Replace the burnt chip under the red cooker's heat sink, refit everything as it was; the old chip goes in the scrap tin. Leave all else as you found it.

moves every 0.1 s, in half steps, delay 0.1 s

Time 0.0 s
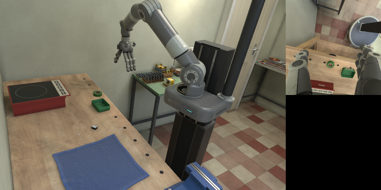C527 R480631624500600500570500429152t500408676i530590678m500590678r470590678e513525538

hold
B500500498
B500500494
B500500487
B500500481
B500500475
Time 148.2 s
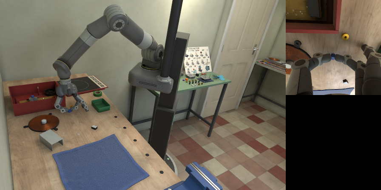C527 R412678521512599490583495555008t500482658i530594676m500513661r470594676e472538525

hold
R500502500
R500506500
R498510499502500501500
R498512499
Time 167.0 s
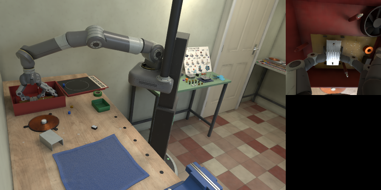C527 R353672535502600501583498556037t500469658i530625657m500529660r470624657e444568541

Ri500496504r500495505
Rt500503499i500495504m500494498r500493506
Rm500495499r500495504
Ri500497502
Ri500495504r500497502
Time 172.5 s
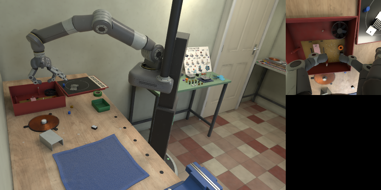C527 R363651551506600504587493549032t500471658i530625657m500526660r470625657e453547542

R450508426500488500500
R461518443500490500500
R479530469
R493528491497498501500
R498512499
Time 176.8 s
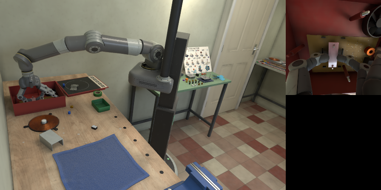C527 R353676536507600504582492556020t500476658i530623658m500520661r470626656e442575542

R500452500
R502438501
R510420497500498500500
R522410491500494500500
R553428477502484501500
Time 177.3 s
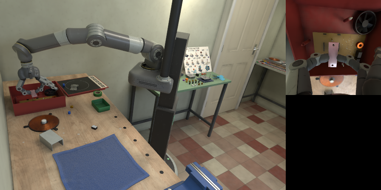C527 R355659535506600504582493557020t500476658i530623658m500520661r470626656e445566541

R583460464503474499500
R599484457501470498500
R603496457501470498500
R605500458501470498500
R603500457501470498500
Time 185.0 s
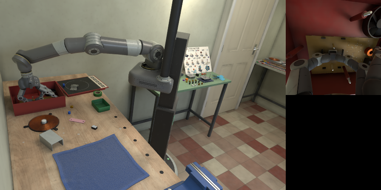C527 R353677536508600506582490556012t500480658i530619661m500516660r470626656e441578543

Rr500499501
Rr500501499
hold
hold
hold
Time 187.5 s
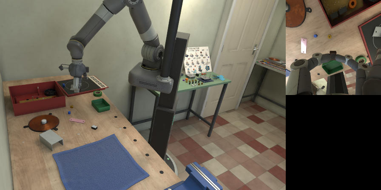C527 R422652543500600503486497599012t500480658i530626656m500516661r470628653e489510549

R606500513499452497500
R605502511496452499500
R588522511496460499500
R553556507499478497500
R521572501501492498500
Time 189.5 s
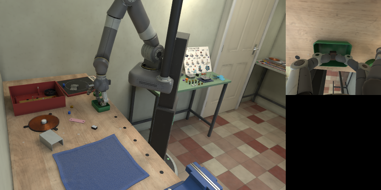C527 R453674548501600500441500580012t500480658i530626656m500516661r470628653e483511554

hold
Rt500504498m500493497r500499500
Rt500501499m500498499
Rt500499500m500501500r500501500
Rt500498500m500502500
Rt500496500m500504500
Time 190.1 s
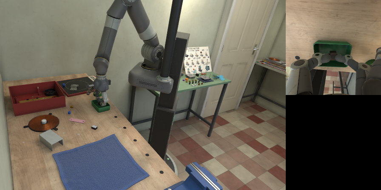C527 R453674548500600500441500581013t500480658i530626656m500516661r470624657e483511554

Rt500498500m500504500r500501499
Ri500499501r500499502
hold
Rr500497503
hold
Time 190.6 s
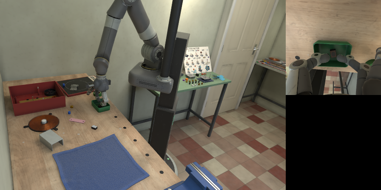C527 R453674548500600500441500581019t500477658i530625656m500520661r470628654e483511554

hold
R499476502t500498500m500502499
R500448500
R503424497
R502412488500506500500m500501500
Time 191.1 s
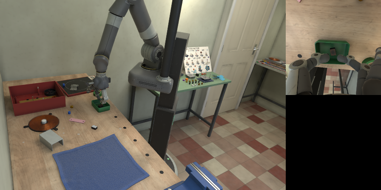C527 R453668548500600500441500581022t500477658i530625657m500521660r470624658e489507555

R500426460503522499500
R502448430504536499500
R501472409506546500500
R502490396506554500500
R503500393506558500500
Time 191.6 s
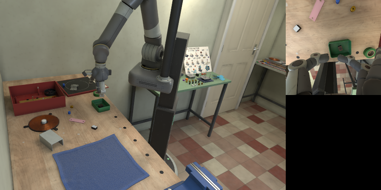C527 R453651534500600502463498593023t500476658i530625657m500522660r470624658e506501555

R501502392504556499500
R503502393504556499500
R502502394504558501500e523540421
R502514401504554501500
R501530409504548501500
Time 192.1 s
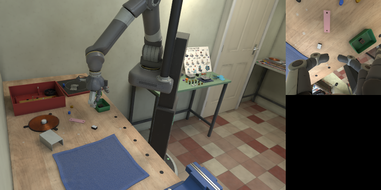C527 R454651505502600508518492598023t500476658i530625657m500522660r470624658e511510534

R500558442502530501500
R499580478498512499500
R498576499
R499554504497500501500
R499528502
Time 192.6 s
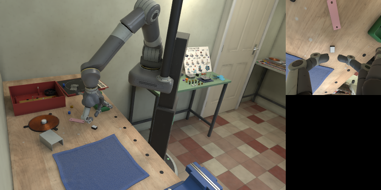C527 R454667491505599509541489590023t500476658i530625657m500522660r470624658e508525517

hold
R499500502
hold
R501502503
R506516502500498500500
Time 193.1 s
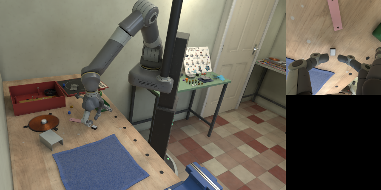C527 R454671491504600509541490591023t500476658i530625657m500522660r470624658e507527516

R509536503500496500500
R508542503
R504534501500498500500
R501518503
hold
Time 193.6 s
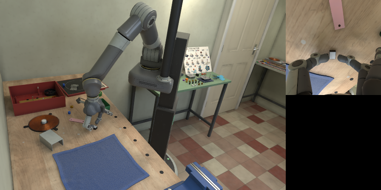C527 R456679492504599509539490591023t500476658i530625657m500522660r470624658e505531513

R500500500
hold
Rt500503500m500498500
Rt500505500m500495500
hold
Rt500504500m500495500
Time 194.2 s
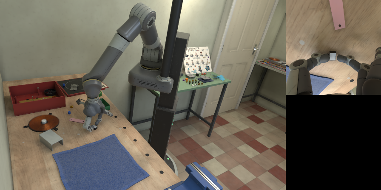C527 R456680492504600509539490592018t500479658i530625657m500519660r470624658e505531512

Rt500503500m500495500
Rt500503500m500499500
Rt500501499i500499501m500496498r500500499
Rt500501498i500495505r500498502
Rt500502498i500493506m500494497r500497502
Rt500503498i500493506m500493497r500498501
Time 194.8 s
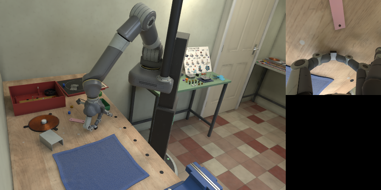C527 R456680492504600509539490592013t500481658i530624658m500517660r470621660e505531512

Rr500498502
Rt500504498i500495504m500492497r500499500
Rt500505498i500495503m500492496r500501499
Ri500504496m500491496r500503497
Ri500507494r500504497
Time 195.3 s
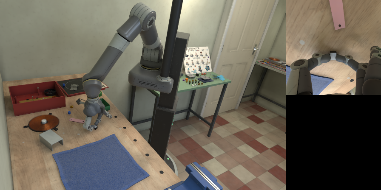C527 R456680492504600509539490592013t500480657i530615665m500516660r470613667e505531512

Ri500508494r500504497
Ri500506495
Ri500505496
Ri500504496r500503497
hold
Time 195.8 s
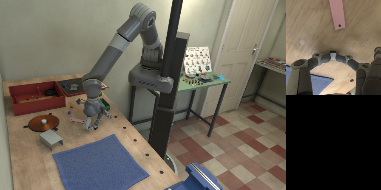C527 R456680492504600509539490592013t500480658i530624658m500516660r470614666e505531512

hold
hold
hold
R500486500
R500468500
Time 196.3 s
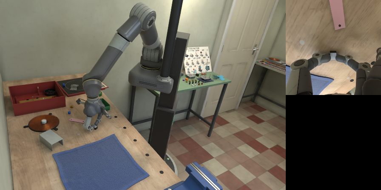C527 R456679492504600509539490592012t500480658i530626655m500516660r470611668e505531512

R500446500
R499428502
R494410504
R484406509500502500500
R455426520500508500500
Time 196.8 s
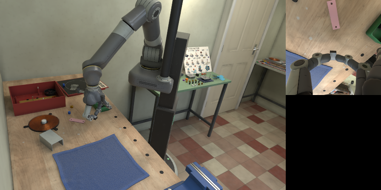C527 R455660492504600508539491591012t500480658i530626655m500516660r470611668e510521520

R424456532501512498500
R407482538501514498500
R402496541502516501500
R404500541502516501500
R404500541500514500500
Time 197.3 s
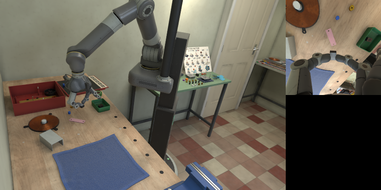C527 R433652502505600509551490586012t500480658i530626655m500516660r470611668e502520524

R404500541500516500500
R404500541499516502500
R404500541499514502500
R404500541499514502500
R404500541499516502500
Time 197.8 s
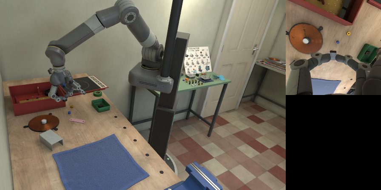C527 R406652513506599508562490578012t500480658i530626655m500516660r470611668e485529525

R406500542497516501500
R404498541499514502500
R404500541499514502500
R404500541500516500500
R403500543499516502500
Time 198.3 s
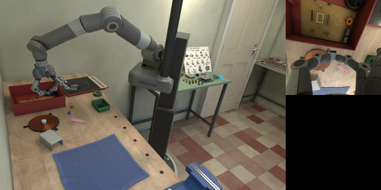C527 R379652524508599507573490567012t500480658i530626655m500516660r470611668e466541529

R404502541499516502500
R408506541499514502500
R424534534499512502500
R444564524497508501500
R470582512499504502500
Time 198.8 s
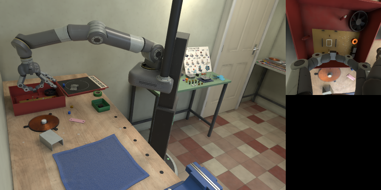C527 R357655534509599506581489558012t500480658i530626655m500516660r470611668e446562541

R489584502
R499570496
R501548496
R500522500
R502506501
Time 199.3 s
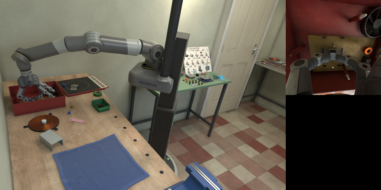C527 R353675536509599506582490556012t500480658i530626655m500516660r470611668e441577544

hold
hold
R500500500497498501500
R501504498
R501506498
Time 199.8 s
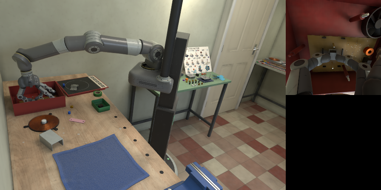C527 R353675536508600505582491557012t500480658i530626655m500516660r470611668e441576544

R501510498
R500508500i500499501r500504497
hold
hold
R501502503
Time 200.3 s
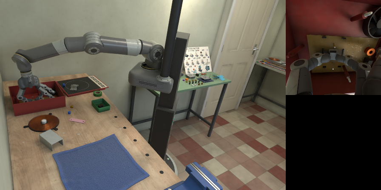C527 R353676535509599505582490557012t500480658i530625656m500516660r470612667e441578544

R502500505
R501502504
hold
hold
R497504501
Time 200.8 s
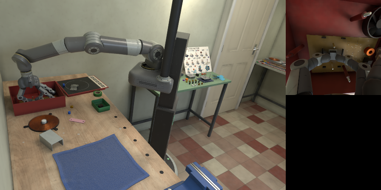C527 R353676536509599505582490557012t500480658i530625656m500516660r470612668e441578544

R498504499
R500502500
R502502501
R504504501
R503504503
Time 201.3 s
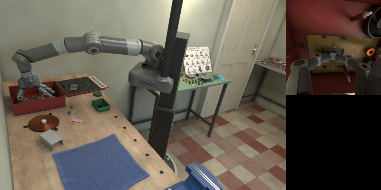C527 R353676535509599505582490557012t500480658i530625656m500516660r470612667e441578544

hold
R501504503
hold
R499504502
hold
hold
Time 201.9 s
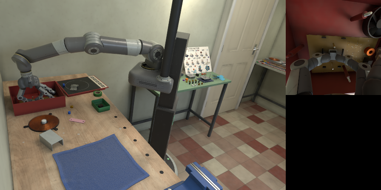C527 R353676535509599505582490557012t500480658i530625656m500516660r470612667e440578544

R504502501
hold
R504502501
hold
R501502503
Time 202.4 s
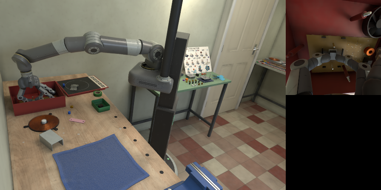C527 R353676535509599505582490557012t500480658i530625656m500515660r470612668e441577544

hold
R499504502499500502500
R498504499
R500504500
R503502499
R504502499
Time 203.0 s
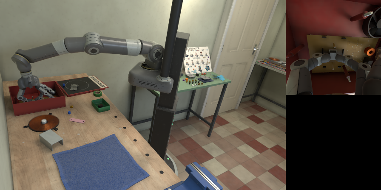C527 R353676535509599505582490557012t500480658i530625656m500516660r470612667e440578544

R504504501
hold
R502504501
hold
hold
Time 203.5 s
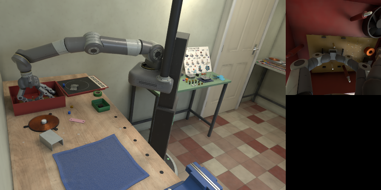C527 R353676535509599505582490557012t500480658i530625656m500516660r470612668e440578544

R499494502
R499486502
R499486502r500503497
Rr500503497
hold
Rr500504498
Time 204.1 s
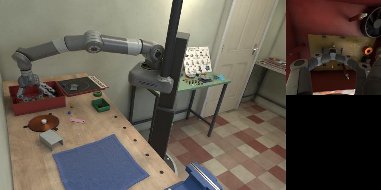C527 R353674536508600505582491557012t500480658i530625656m500516660r470610669e441576544

Rr500504498
R500502500498500499500
R500504500
R499504502499500497500
R500504500497500497500
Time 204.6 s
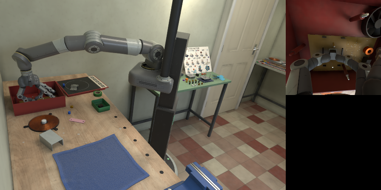C527 R353675536508600504582491557012t500480658i530625656m500516660r470612667e441576544

R499510502
R499512502
R500508500r500503498
Rr500503497
hold
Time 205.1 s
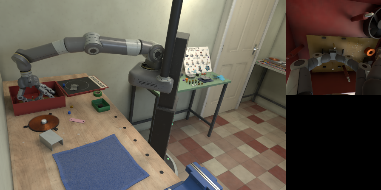C527 R353676536510599503581490557012t500480658i530625656m500516660r470613667e439579546

Rr500503497
Rt500504498m500494497r500503498
Rt500501499m500498499r500499501
Rt500499500m500501500
Rt500497500m500502500
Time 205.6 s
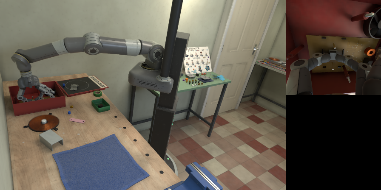C527 R353677536511599503581490557012t500480658i530625656m500516660r470614666e439579546

Rt500496500m500504500
Rt500495500m500505500
Rm500505500r500505496
Rt500498500r500507495
Rr500508494
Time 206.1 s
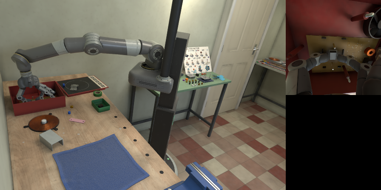C527 R353677536511599503581490557022t500475658i530625656m500520660r470614665e439579546

Ri500500501r500509493
Rr500506494
Rr500503497
Rt500501500
Rr500504496
Rr500504496
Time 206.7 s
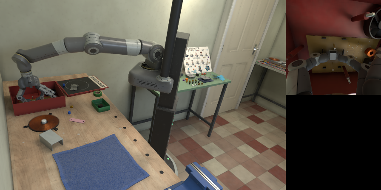C527 R353677536510599503581490557024t500475658i530625657m500522660r470622659e440579546

R500496500t500496500m500504500
R500478500
R502454501
R502428501
R505412498500498500500
R525414490500492500500
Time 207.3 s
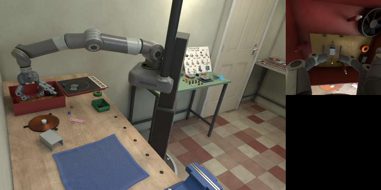C527 R353670536510599503581491557031t500472658i530625657m500526660r470622659e441572545

R547426481500484500500
R573454469502478501500
R590482465502472501500
R595498460501470498500
R595500460501470498500
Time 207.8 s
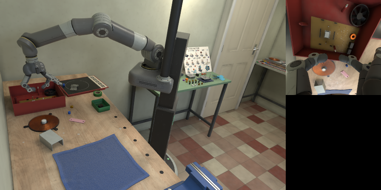C527 R368652529507600504571492570032t500471658i530625657m500526660r470622659e455549537

R595500462502470501500
R595498462502470501500
R595500460502470501500
R593500462502470501500
R593500462501470498500
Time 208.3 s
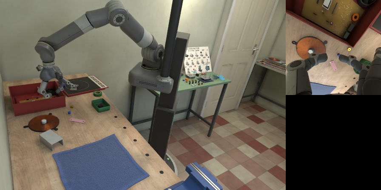C527 R394652519505600506548492588032t500471658i530625657m500526660r470622659e474532530

R595500462501470498500e563464491
R595500462502470501500
R591504461502472501500
R577528469500476500500
R558558476500482500500
